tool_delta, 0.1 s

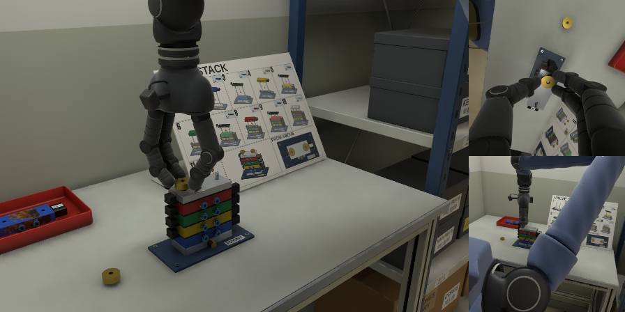R -83 283 651, -1 100 0, -86 0 51, 20, tips 0 -22 177, 15 20 178, -15 20 178. Base. Camera 427, 0 36 93, 100 0 0

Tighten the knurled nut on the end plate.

R499501498500499461508t500495499i500505500m500505500 B500500500
